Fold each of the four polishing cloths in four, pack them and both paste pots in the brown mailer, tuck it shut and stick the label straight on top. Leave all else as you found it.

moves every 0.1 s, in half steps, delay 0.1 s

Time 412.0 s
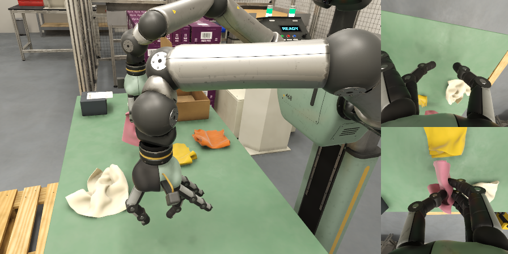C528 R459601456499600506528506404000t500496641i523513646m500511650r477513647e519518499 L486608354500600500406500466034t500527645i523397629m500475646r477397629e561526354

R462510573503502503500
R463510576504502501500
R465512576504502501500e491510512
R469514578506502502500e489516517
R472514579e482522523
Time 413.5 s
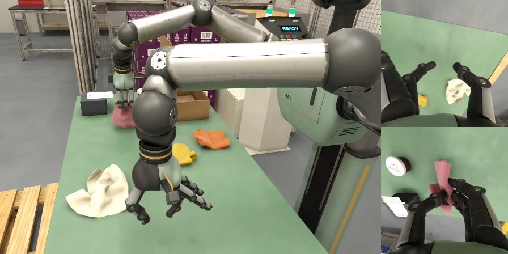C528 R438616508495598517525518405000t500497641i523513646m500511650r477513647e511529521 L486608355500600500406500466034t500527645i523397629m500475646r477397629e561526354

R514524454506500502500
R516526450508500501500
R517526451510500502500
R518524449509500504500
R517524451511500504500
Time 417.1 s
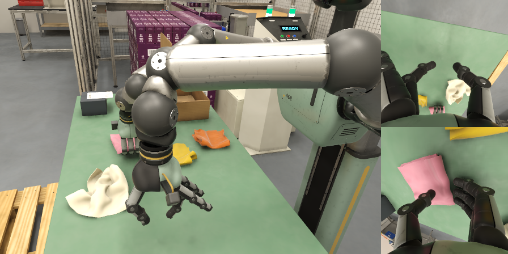C528 R449638465492594533524534409036t500472645i523526646m500526646r477526646e510545486 L486608354500600500406500466034t500527645i523397629m500475646r477397629e561526354

R512494470482500497500
R514488471483500495500
R515482474484500496500
R514472480488496497500e502482512
R513464488491490496500e507472516
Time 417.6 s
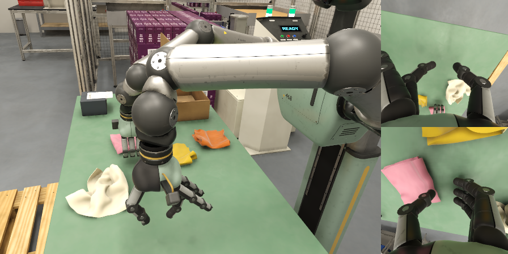C528 R452635457494598520526521406036t500472645i523526646m500526646r477526646e509543490 L486608354500600500406500466034t500527645i523397629m500475646r477397629e561526354

R515452489487482495500
R520442487484478496500
R523442486486476499500
R526450489487474499500
R526456489488472502500
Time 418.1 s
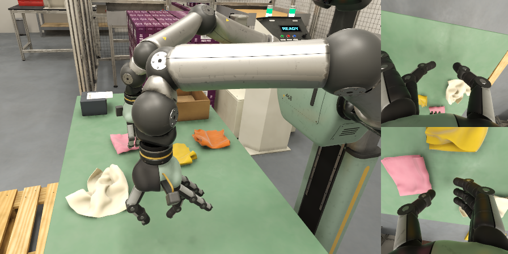C528 R457622453494600507544509411036t500472645i523526646m500526646r477526646e511532499 L486608354500600500406500466034t500527645i523397629m500475646r477397629e561526354

R526458489490472503500
R528460490490472503500
R527464491490472503500
R526470493490472503500
R527474496490474503500
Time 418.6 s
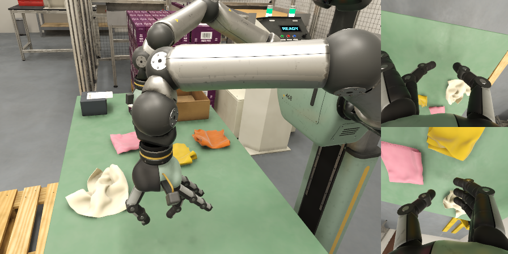C528 R464611449491600495568502427036t500472645i523526646m500526646r477526646e514523512 L486608354500600500406500466034t500527645i523397629m500475646r477397629e561526354

R525480497490478503500e508486529
R518488499493484501500
R511494500
hold
hold
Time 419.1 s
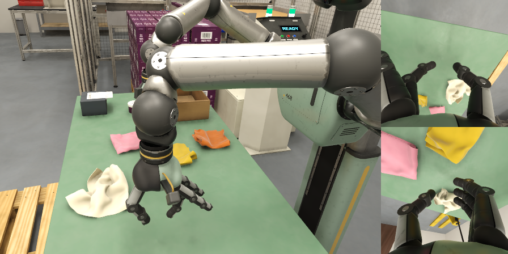C528 R468608449491599489577500436036t500472645i523526646m500526646r477526646e516521518 L486608354500600500406500466034t500527645i523397629m500475646r477397629e561526354

hold
hold
R502500501
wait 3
Rt500498501i500504501m500502501r500504501
Rt500486504i500519503m500514504r500519503
Rt500473505i500547500m500531504r500546500
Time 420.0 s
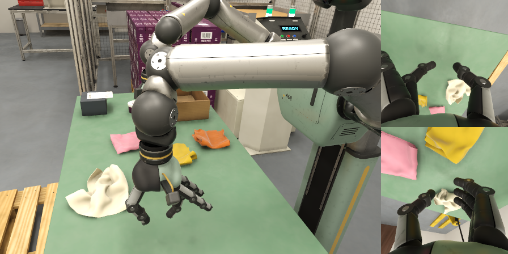C528 R468608448491599489576500435038t500471645i523528647m500527647r477528647e515521518 L486608354500600500406500466034t500527645i523397629m500475646r477397629e561526354

Rt500461501i500559491m500540500r500559490
Rt500465497i500550485m500535496r500551484
Ri500527487r500533484
Rt500486496i500513491r500518488
Ri500511491m500503499r500509493
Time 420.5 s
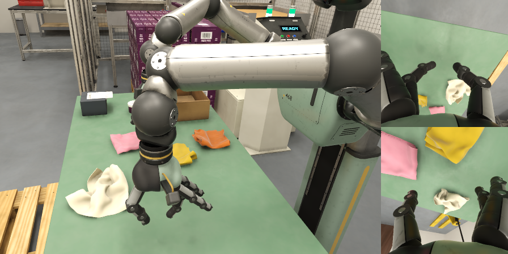C528 R468608448491599489576500435125t500430647i523593637m500572647r477597634e515521518 L486608354500600500406500466034t500527645i523397629m500475646r477397629e561526354

Ri500509493
R500498500t500502499m500496500r500503497
R494498498499498502500t500506499m500492500
R484500496497496501500t500510500m500490500
R477502493497496501500t500510500m500490500
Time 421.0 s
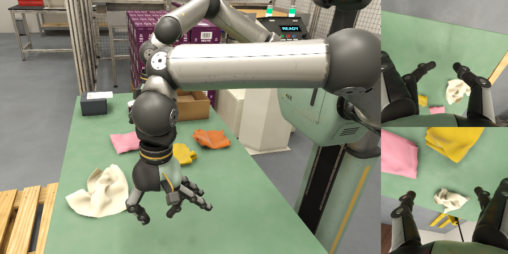C528 R466608448491599488577500437117t500432645i523603629m500566647r477599632e515521517 L486608354500600500406500466034t500527645i523397629m500475646r477397629e561526354

R473502491497496503500t500509500m500490500
R471502491497496503500t500508500m500489500
R474504490497496503500t500506500m500489500
R474504490497496503500t500506500m500488500
R474504490497496503500t500506499m500488500
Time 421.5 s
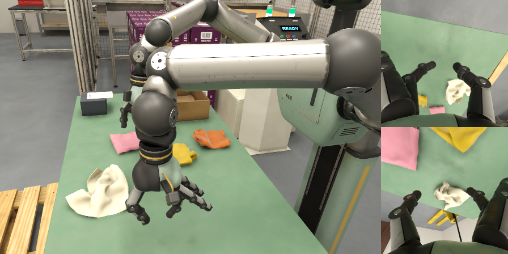C528 R459610445490598485580499439092t500442646i523603629m500552647r477599632e514523514 L486608354500600500406500466034t500527645i523397629m500475646r477397629e561526354

R473506491497496503500t500507499m500488500
R474508490497494503500t500508499m500489500
R474508490497494503500t500509500m500489500
R474508490497496503500t500509500m500488500
R476510490496496505500t500509500m500488500
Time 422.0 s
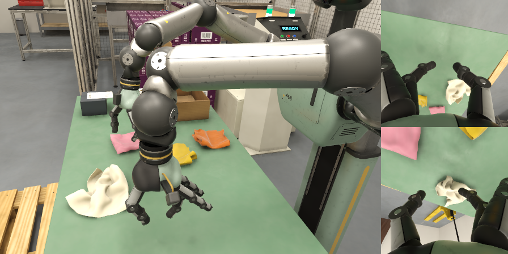C528 R451612442488598482582500443065t500452645i523603629m500535647r477599632e512527509 L486608354500600500406500466034t500527645i523397629m500475646r477397629e561526354

R477510488494496504500t500509500m500495500
R476510490495496502500t500509500m500495500
R476510490497496503500t500511500m500497500
R477510488497496503500t500512500
R477512487497496501500t500508500
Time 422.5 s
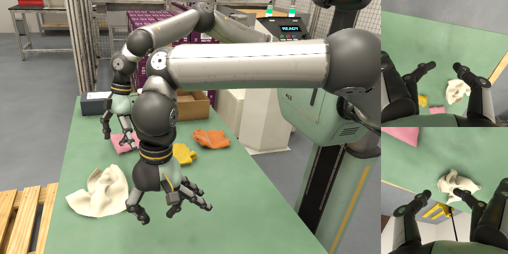C528 R443615438487597478585500447041t500466645i523603629m500525647r477599632e510532504 L486608354500600500406500466034t500527645i523397629m500475646r477397629e561526354

R478516489497496501500t500506499i500499501m500488497r500503498
R479518487t500501500i500499500m500499500r500504497
R480518490499498502500t500504500
R483518489i500501499m500505501
R485520490497498503500i500502498
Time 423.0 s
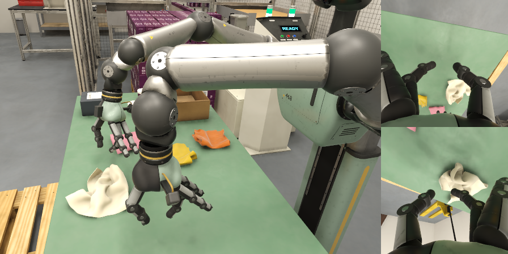C528 R437620434487596477586499449032t500472645i523599632m500522646r477601630e509537498 L486608354500600500406500466034t500527645i523397629m500475646r477397629e561526354

R485522490r500502498
R484522491497498501500i500504496m500501500
R487518490i500503497
R492514493499498502500i500503498e499536471
R496508499
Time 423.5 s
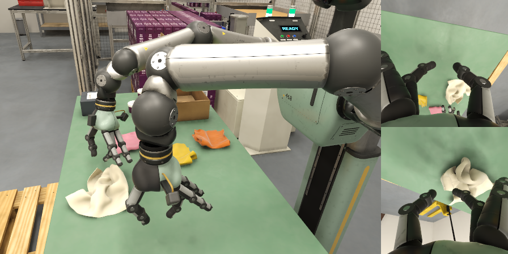C528 R432626431486596474587500451032t500474645i523599632m500524647r477601631e508546491 L486608354500600500406500466034t500527645i523397629m500475646r477397629e561526354

R502504501i500504496
R503500503
Ri500502498
hold
hold
R502504501t500502500m500498500r500502498
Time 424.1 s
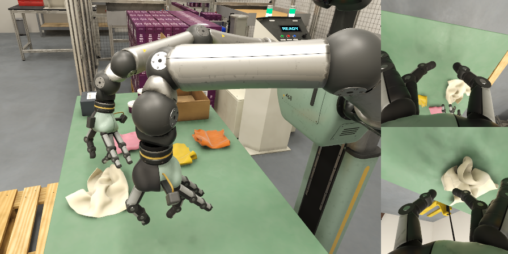C528 R432626431486596474587500451032t500474645i523603629m500524647r477601631e508547490 L486608354500600500406500466034t500527645i523397629m500475646r477397629e561526354

R503512499t500505500m500495500
R501520498
R499524497t500504499i500499501m500495499r500502498
R500526496t500511496i500496504m500484494r500499500
R500526494t500501500i500500501m500498500r500502498
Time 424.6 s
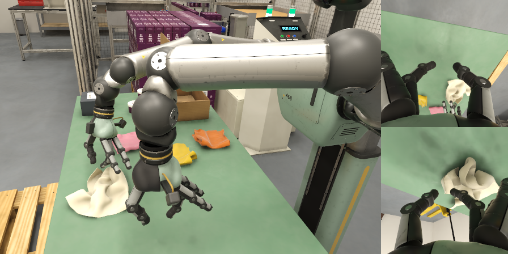C528 R431632429486596474587500451018t500480644i523602630m500516645r477600632e508552488 L486608354500600500406500466034t500527645i523397629m500475646r477397629e561526354

R500526494t500506498i500497502m500492497r500501499
R500526496t500497502i500501499m500507503r500504496
R501520498i500503497m500506502
R503514499i500504496
R502506501t500498501i500504496
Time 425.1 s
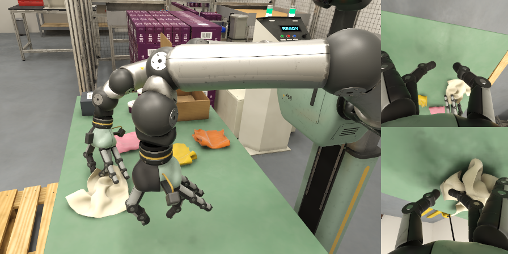C528 R430638427486596474587500451017t500481644i523600632m500517646r477598633e508557484 L486608354500600500406500466034t500527645i523397629m500475646r477397629e561526354

hold
Rr500504496
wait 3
R505498504r500504496
R506496507
hold
R505498504
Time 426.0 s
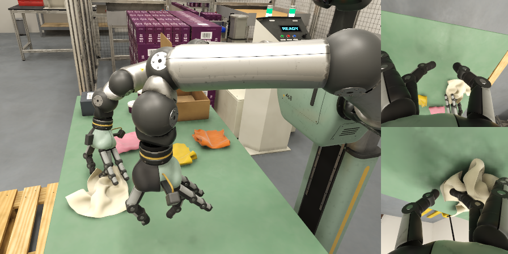C528 R430639427486596474587500451020t500480645i523599632m500518646r477597634e508557484 L486608354500600500406500466034t500527645i523397629m500475646r477397629e561526354

Rr500504497
hold
Rt500504500i500503497m500497500r500505495
Rt500505500m500496500
Rt500505500m500495500
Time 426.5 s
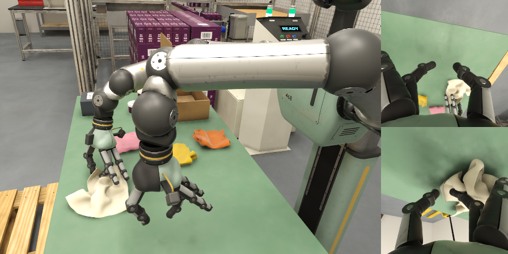C528 R430639427486596474587500451016t500483645i523599632m500516646r477599632e508557484 L486608354500600500406500466034t500527645i523397629m500475646r477397629e561526354

Rt500505500m500495500
Rt500505500m500495500
Rt500505500m500495500
Rt500505500m500495500
Rt500505500m500495500
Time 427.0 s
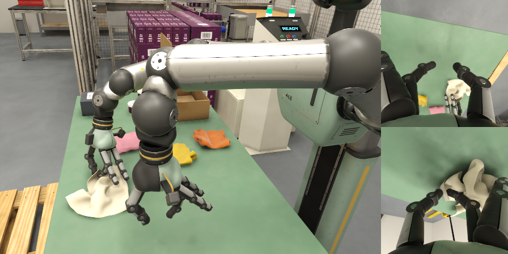C528 R430639427486596474587500451004t500489645i523599633m500510647r477598633e508557484 L486608354500600500406500466034t500527645i523397629m500475646r477397629e561526354

Rt500505500m500495500
Rt500506500m500495500
Rt500506499m500493499
Rt500507499m500492499
Rt500513494i500503498m500481491r500503497
Rt500523487i500499500m500466479r500501500
Rt500531480i500496503m500456466r500497502
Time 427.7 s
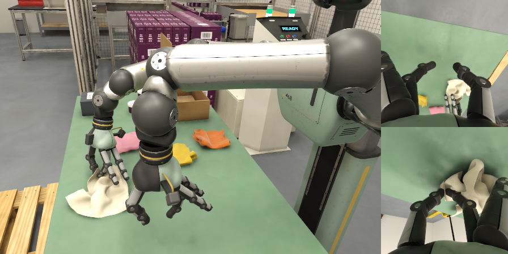C528 R430639427486596474587500451000t500493646i523599632m500508649r477598634e508557484 L486608354500600500406500466034t500527645i523397629m500475646r477397629e561526354

Ri500494505r500495504
Ri500494505m500457468r500494505
Rt500528482i500493505r500493505
Rr500495503
Ri500496503r500497502
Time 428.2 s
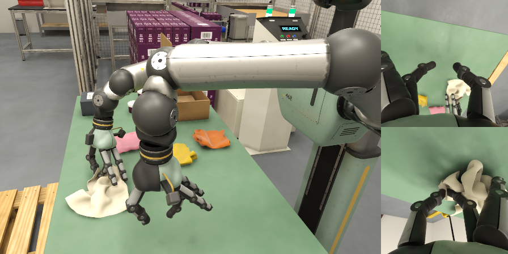C528 R430639427486596474587500451000t500496645i523590639m500508648r477589640e508557484 L486608354500600500406500466034t500527645i523397629m500475646r477397629e561526354

Ri500495503r500496502
Ri500496502r500495503
Ri500499501
Ri500498501r500496502
R505494504i500497501
R506486502i500499501
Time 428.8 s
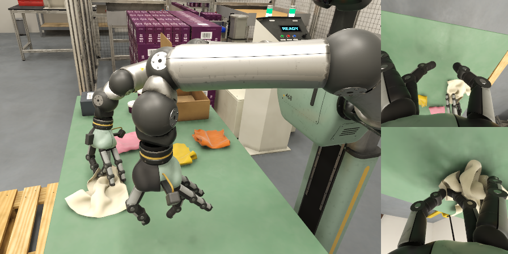C528 R430639427486596474587500451000t500496645i523587641m500508648r477584643e508557484 L486608354500600500406500466034t500527645i523397629m500475646r477397629e561526354

R508474501i500498501r500497501
R510464502i500498501
R510458502i500500499r500497501
R511456500i500499500r500498501
R511460500i500498501r500498501
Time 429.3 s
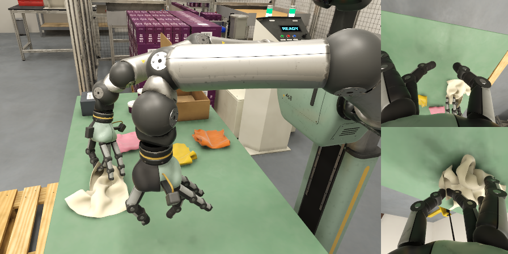C528 R431631427485596474587500451000t500495645i523583643m500508648r477579644e509552486 L486608354500600500406500466034t500527645i523397629m500475646r477397629e561526354

R508468501i500495502
R506480502
R506490502
Ri500499501
hold
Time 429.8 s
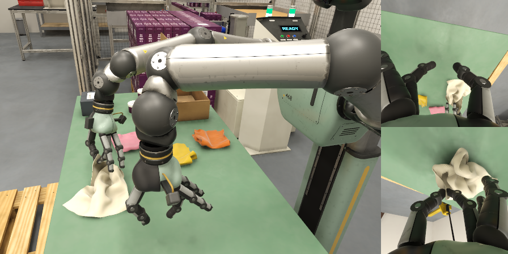C528 R432625426486596474587500451000t500495645i523578645m500508648r477578645e509548486 L486608354500600500406500466034t500527645i523397629m500475646r477397629e561526354

hold
R506486500i500499500 L507496505504500501500t500503500m500497500
R510470496500498500500 L510496508507500503500
R517450490 L513496510511502504500m500498500
R522440489500498500500 L516494513515502506500
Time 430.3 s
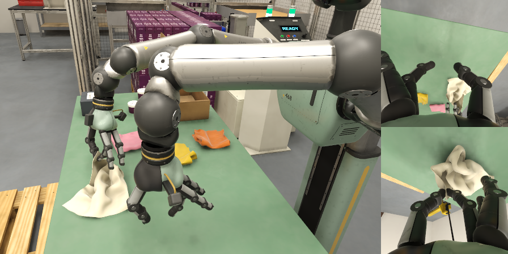C528 R433619425486596474588500452000t500495645i523577645m500508648r477578645e511545485 L487608355498600505406500467039t500529645i523397629m500472646r477397629e564526350

R525436491500498500500 L516492513517502505500
R527436491 L516494515517502505500
R527436491500498500500 L516496519517502505500
R529438492 L516494519517502505500
R531436493500498500500 L516494519519502507500
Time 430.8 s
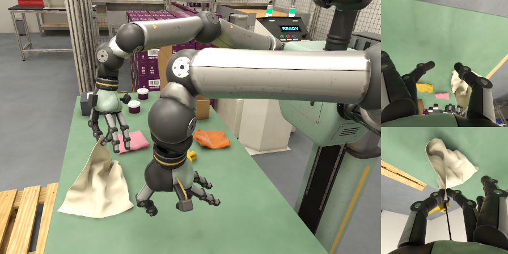C528 R439603422486596474588500453000t500495645i523578645m500508648r477578645e513536485 L490607359494598520405500469039t500530645i523397629m500472646r477397629e570528343

R531438493501496498500 L516494519519502507500
R533438494 L516494519517502505500
R535440494501496498500m500456467 L514494519517500505500
R536442497503496499500 L513494522517500505500
R538440498 L514494523517502505500
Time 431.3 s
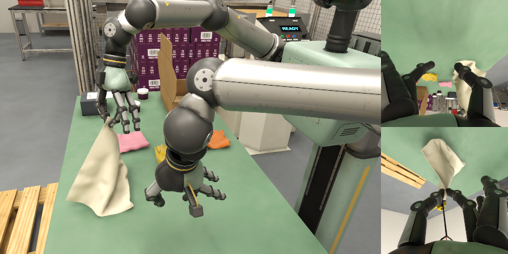C528 R447586419487596474590500456000t500495645i523578645m500508649r477578645e519526484 L494605364489593536405500469039t500530645i523397629m500472646r477397629e578532334

R541440499503498499500 L515494521517502507500
R541444499503496497500 L514494523517502507500
R543446500 L514494525517502505500
R544448503503496499500 L514496523517502505500
R549450507503496499500 L515494527519502506500
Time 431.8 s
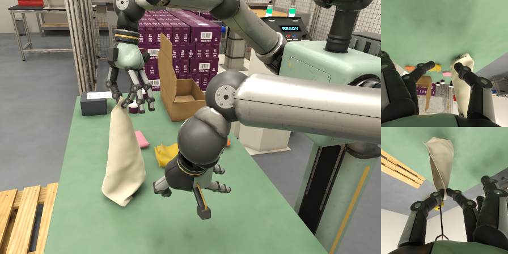C528 R458571418489597476591500458000t500495645i523578645m500508648r477578645e526517483 L497604370485585550404500471039t500530645i523397629m500472646r477397629e585538328

R553452508503496499500 L515492527517500505500
R554456511503496497500 L515494527517500505500
R558458512506496496500 L514494529517502505500
R559464513506496496500e537464504 L512496529517502505500
R561466514508496497500e540460512 L511494530519500506500
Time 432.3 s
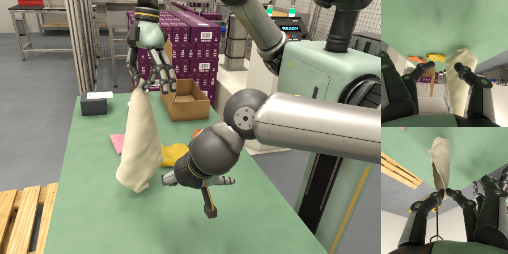C528 R473558420492598480593500462000t500495645i523578645m500508648r477578645e535505486 L501603378482574565404500473039t500530645i523397629m500472646r477397629e593546322

R564470517508496497500e537466510 L513494533519500506500
R568474514508496497500e533474504 L513492533517502507500
R566480513508496497500e536474512 L511496530517502505500
R562484516508496497500e535472514 L511496530517502505500
R551484518505498498500e526480510 L510496528514500503500
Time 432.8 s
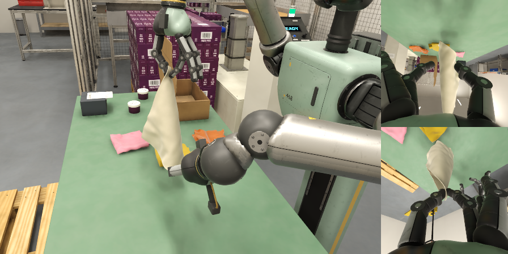C528 R490552423495599487594501465000t500496644i523578645m500509649r477578645e545495492 L504601386480561576403500474039t500530645i523397629m500472646r477397629e598553319

R538488513503498497500e516490504 L508494523509500504500
R520496508 L506498513506500502500
hold
hold
hold
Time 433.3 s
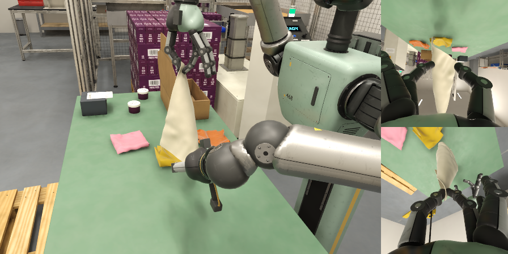C528 R495550425496599488594500466000t500496644i523578645m500509649r477578645e548493493 L505601389479557579403500474039t500530645i523397629m500472646r477397629e599555318

hold
hold
hold
hold
hold
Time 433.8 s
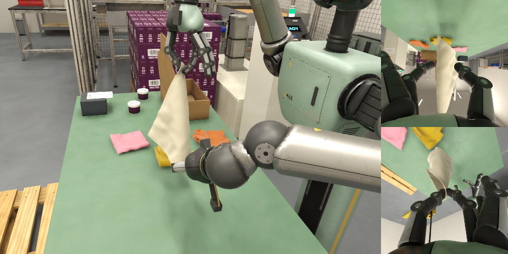C528 R495550425496599488594500466000t500496644i523578645m500509649r477578645e548493493 L505601389479557579403500474039t500530645i523397629m500472646r477397629e600555318

L501498503
hold
hold
hold
hold
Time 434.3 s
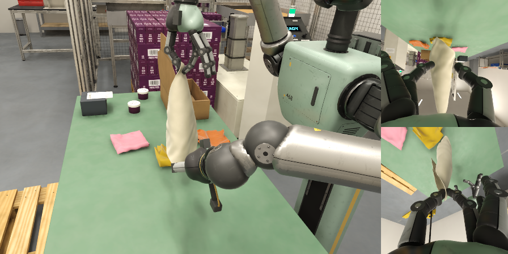C528 R495550425496599488594500466000t500496644i523578645m500509649r477578645e548493493 L505601389479557579403500474039t500530645i523397629m500472646r477397629e599555318

hold
hold
hold
hold
hold
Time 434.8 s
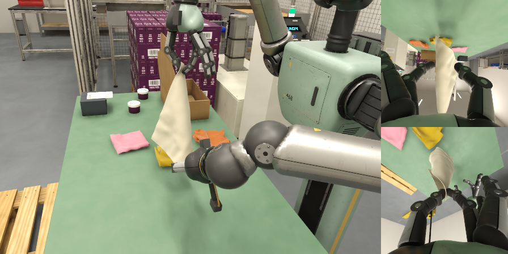C528 R495550425496599488594500466000t500496644i523578645m500509649r477578645e548493493 L505601389479557579403500474039t500530645i523397629m500472646r477397629e599555318

hold
hold
Rt500527483
hold
hold
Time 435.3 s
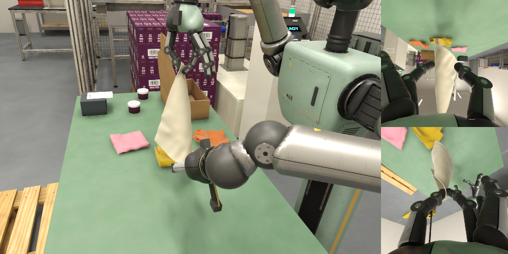C528 R495550425496599488594500466000t500496644i523578645m500508649r477578645e548493493 L505601389479557579403500474039t500530645i523397629m500472646r477397629e599555318

hold
hold
hold
hold
hold
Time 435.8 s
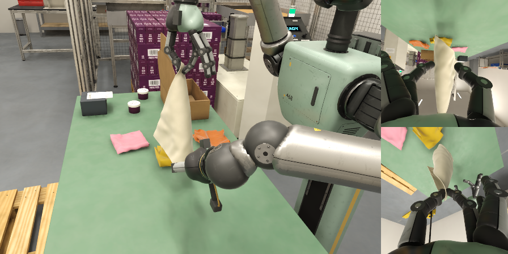C528 R495550425496599488594500466000t500496644i523578645m500508649r477578645e548493493 L505601389479557579403500474039t500530645i523397629m500472646r477397629e599555318

hold
hold
hold
hold
hold
